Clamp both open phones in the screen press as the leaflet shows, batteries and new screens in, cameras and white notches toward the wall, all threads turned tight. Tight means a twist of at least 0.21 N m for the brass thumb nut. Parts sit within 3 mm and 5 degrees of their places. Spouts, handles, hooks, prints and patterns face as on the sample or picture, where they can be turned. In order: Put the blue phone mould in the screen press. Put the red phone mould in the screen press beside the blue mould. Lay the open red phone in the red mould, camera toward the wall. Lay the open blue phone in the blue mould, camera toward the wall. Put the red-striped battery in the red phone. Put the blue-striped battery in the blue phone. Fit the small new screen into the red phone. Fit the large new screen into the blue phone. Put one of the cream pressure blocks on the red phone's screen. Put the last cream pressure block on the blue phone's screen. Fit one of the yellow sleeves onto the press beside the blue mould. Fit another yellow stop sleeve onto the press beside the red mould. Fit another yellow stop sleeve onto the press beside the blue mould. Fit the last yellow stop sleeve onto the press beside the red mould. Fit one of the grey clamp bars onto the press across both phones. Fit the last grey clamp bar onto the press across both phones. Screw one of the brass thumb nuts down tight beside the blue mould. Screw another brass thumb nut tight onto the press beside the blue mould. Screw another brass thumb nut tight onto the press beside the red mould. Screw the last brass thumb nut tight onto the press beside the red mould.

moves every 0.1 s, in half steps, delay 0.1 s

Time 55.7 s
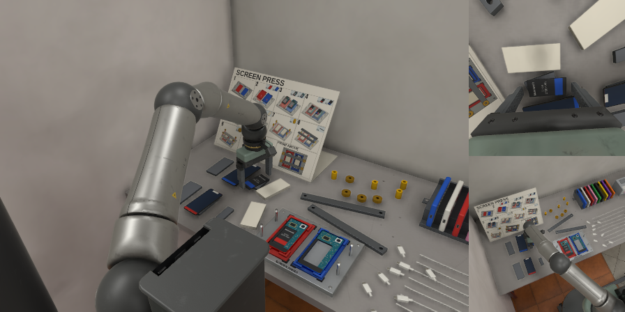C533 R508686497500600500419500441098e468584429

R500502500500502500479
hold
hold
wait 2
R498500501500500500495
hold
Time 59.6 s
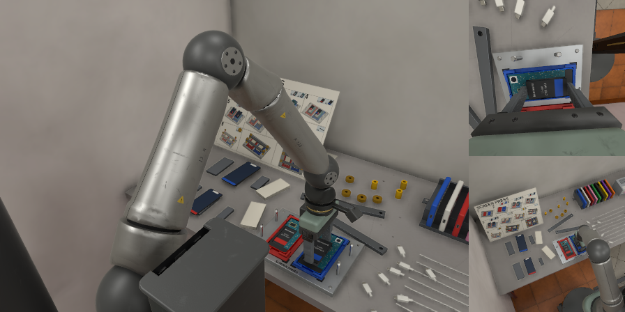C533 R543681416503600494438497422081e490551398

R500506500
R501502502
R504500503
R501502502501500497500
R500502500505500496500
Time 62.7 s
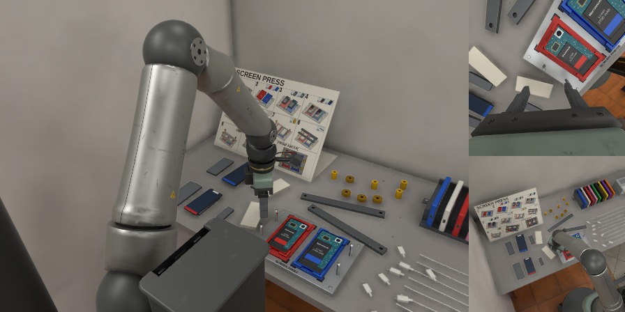C533 R509672451500600499506499400071e474547400

R415514585501448502500
R415516585501448502500
R416516583502450499500
R420514578502454499500
R429512565501460502500
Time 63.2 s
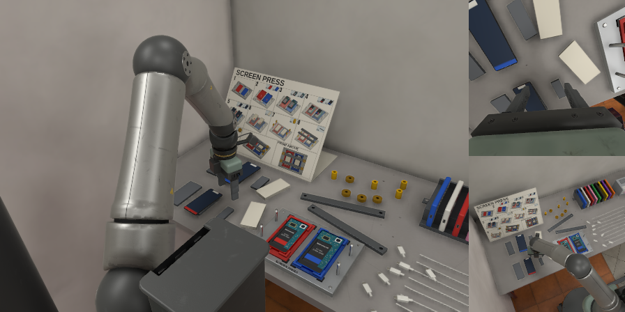C533 R485676475501600499553499415071e466556411

R446512548501466502500
R460512519500476500500
R474516484500486500500
R486516467
R493512468
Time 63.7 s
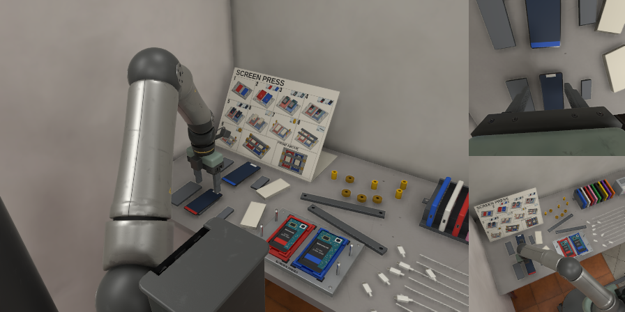C533 R471680483500600499574499433071e461561416

R497508479
R500502491
hold
hold
R500512500
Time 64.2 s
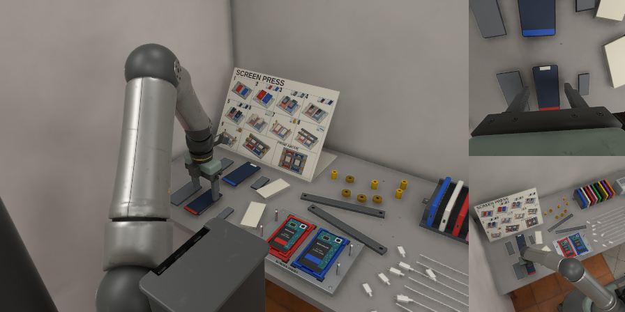C533 R470682478500600500574500433071e461559415

R500522500500498500500
R500522500
R500516500
R498510501
Re507502501
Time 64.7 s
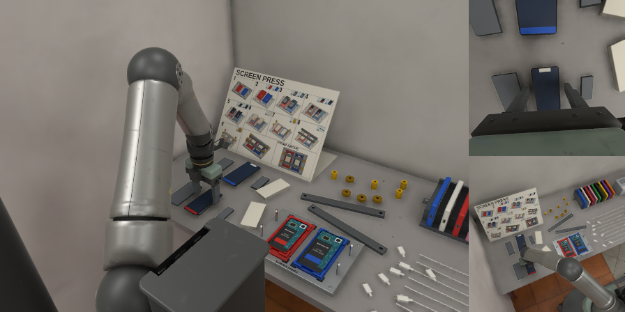C533 R470686478500600500575500434071e461562417

R500502500
hold
hold
R500500500500500500479
hold
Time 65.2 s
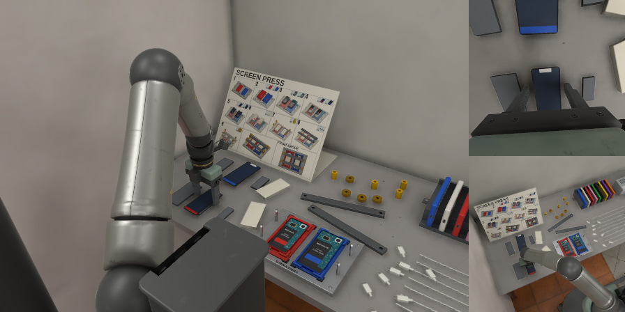C533 R470687479500600500575500434071e462562417

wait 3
R500500500500500500495
hold
hold
R502484499
R506466495
R523456482
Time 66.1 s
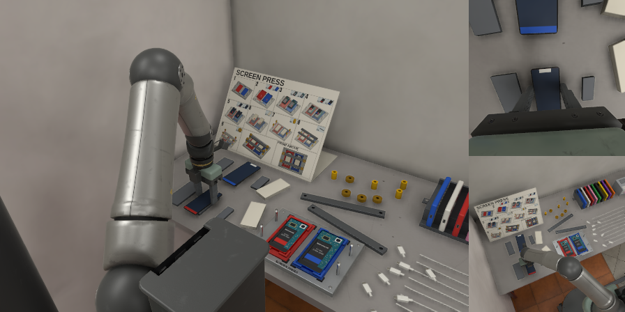C533 R470685479500600500575500434054e462561416

R544458468
R571466450501498502500
R591478436499498503500
R600484427498498501500
R600486427498498501500
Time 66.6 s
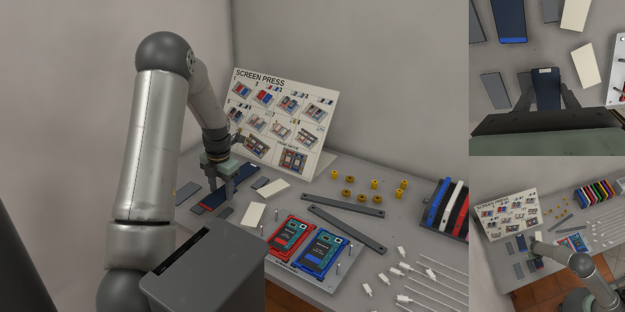C533 R485675468499600500576501435054e470552407

R600484427499498503500
R600484427499496503500
R600484427
R598486431498498501500e551488458
R586492439
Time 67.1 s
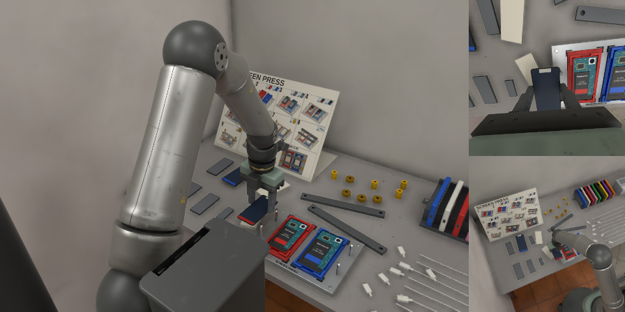C533 R513671447498600500577502437054e484545395

R568502452
R541528469500498500500
R522548485
R511546495
R502532499
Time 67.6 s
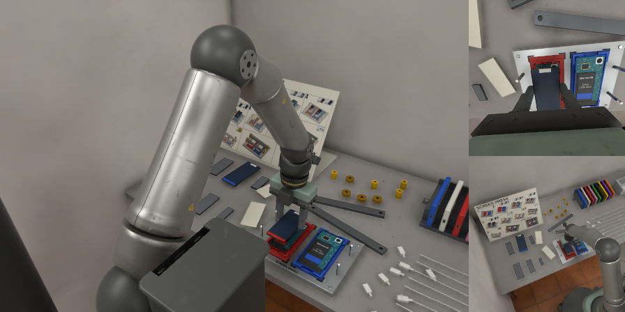C533 R529676436497600499578502438054e495548391

R500516500
hold
hold
R498504501
R498508501
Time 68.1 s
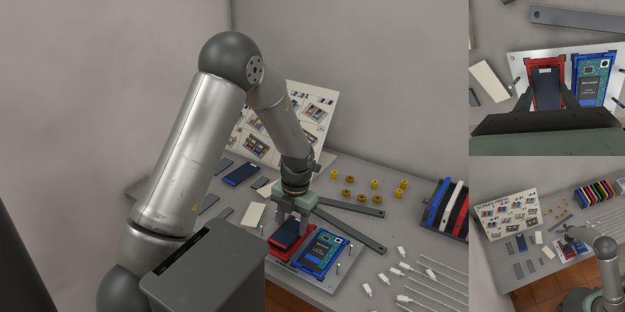C533 R529680436497600499578502438054e496550393

R498508501
R500506500
R502502499
R504500500
R504502500497500499500
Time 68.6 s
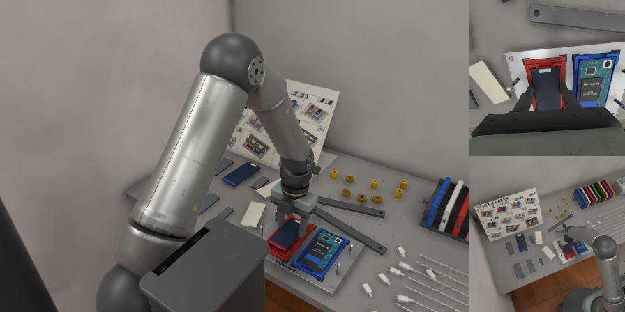C533 R529682436497600499578502438054e497551394

R502502499498500496500
R498502501
R497502499499500498500
hold
R500502500500500500510
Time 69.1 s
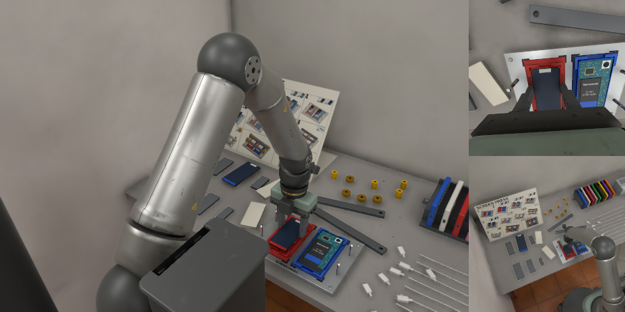C533 R529682436499600498578500438054e496551395

R500502500500500500506
hold
hold
hold
hold
R500486500
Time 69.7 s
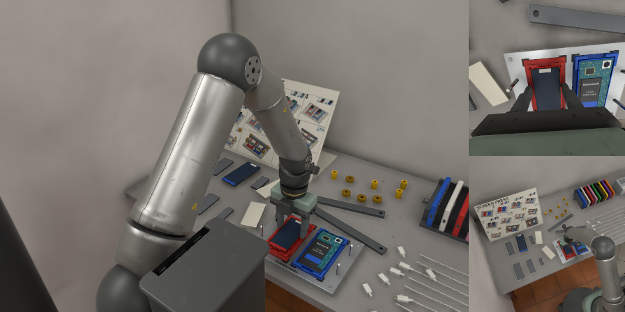C533 R529682436499600498578500438060e496551395

R500468500
R498450505
R493444517
R483460544500502500500
R475486568500504500518
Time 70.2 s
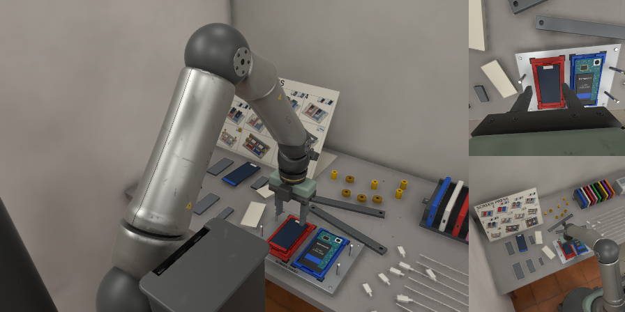C533 R528671439499600498578500438060e492546391

R466504590500504500500
R459510604502504499500
R457512609502504499500
R457514609e488548557
R457514609502504499500
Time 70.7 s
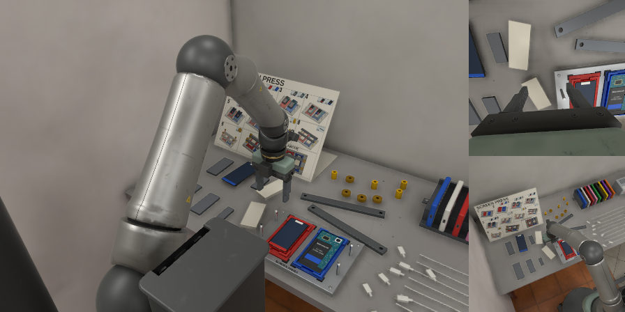C533 R518673465499600499576500435078e486554404

R460514610502504499500
R458512611502504499500
R457512609502504499500
R457512605502504499500
R461514599502504499500
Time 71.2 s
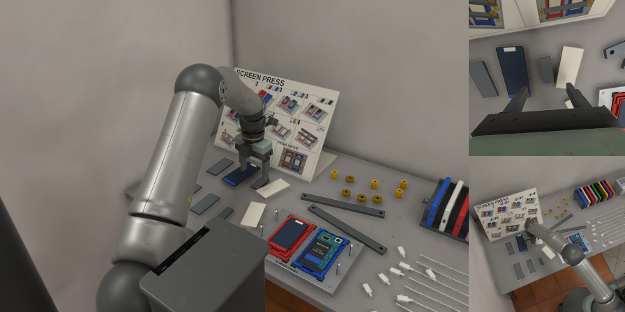C533 R506676496500600499573499432078e481571420

R471514583
R479514561503502501500
R488516535
R495518513
R500512504
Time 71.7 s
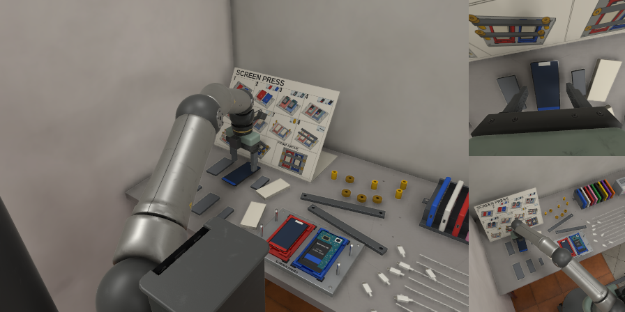C533 R500681512500600500572500430078e477591430

hold
hold
hold
R500510500
R500522500
R500522500
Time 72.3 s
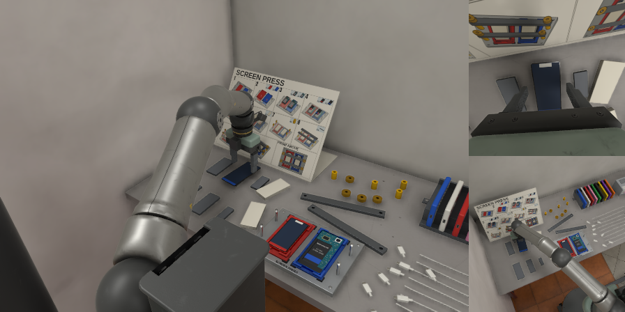C533 R500682513500600500572500430078e477593431

R502516499
R502510499
R500506500
hold
R500500500499502498479
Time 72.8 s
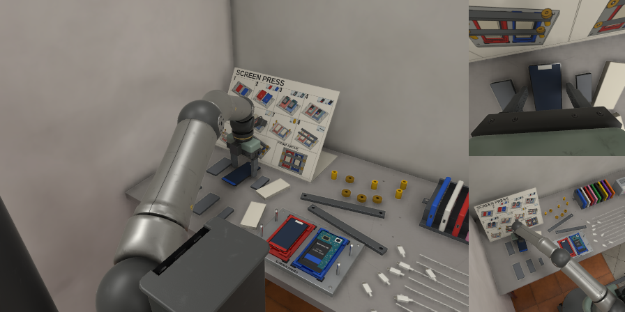C533 R500686513500600500572500430078e478595431

hold
hold
hold
R500500500500498500495
hold
hold
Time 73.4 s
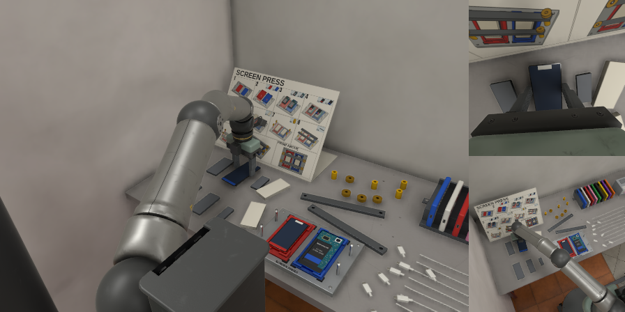C533 R500686513501600500571499430061e477595431

R500486500
R501466497
R506442488
R508442485
hold
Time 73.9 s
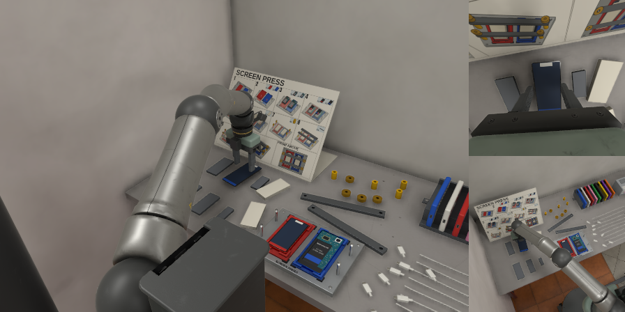C533 R500679512501600500572499430056e477590430

hold
R498502501
hold
R500500500
R501502502
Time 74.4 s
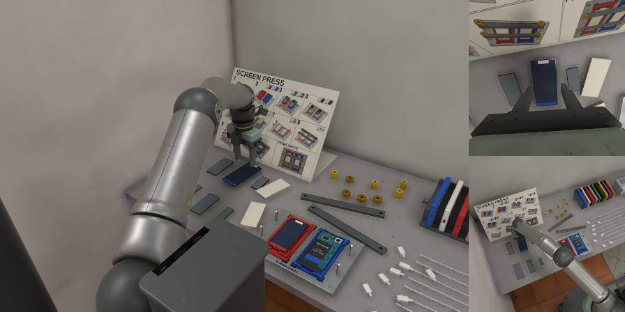C533 R501675511501600500572499430056e477587429

R499508503500500500522
R498520505500502500500
R497528508
R498524505501502502500
R499516503
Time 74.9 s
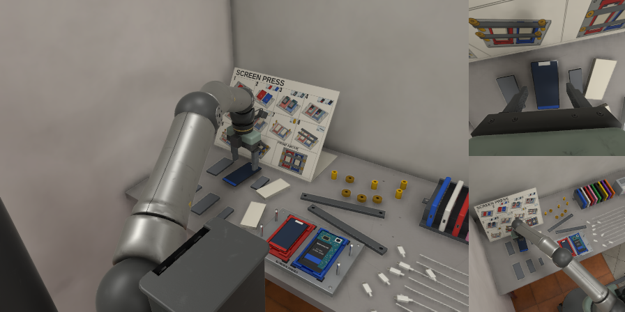C533 R501679512501600500571499429078e477590430

hold
hold
hold
R500512500
R500522500
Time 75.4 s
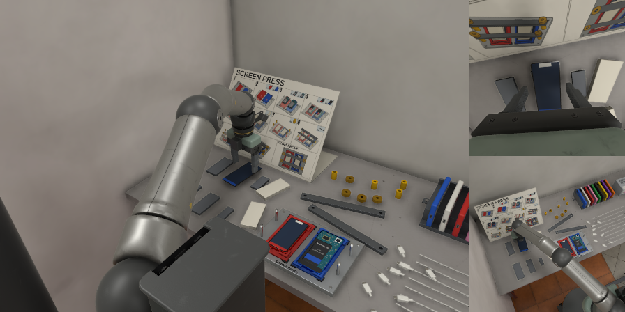C533 R500681512500600500571500429078e478591430

R500522500
R500516500
R500510500
R500506500
hold
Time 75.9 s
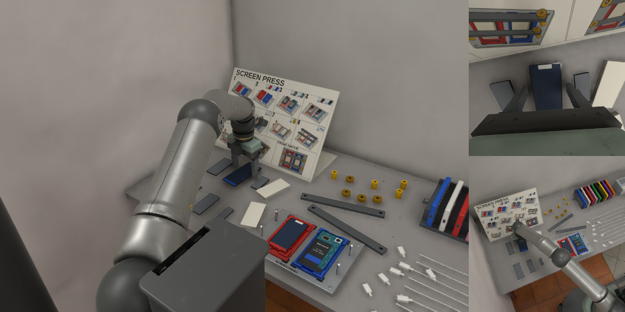C533 R500686512500600500571500429078e478594431

R500500500500500500479
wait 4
R500500500500500500495
hold
hold
R500484500
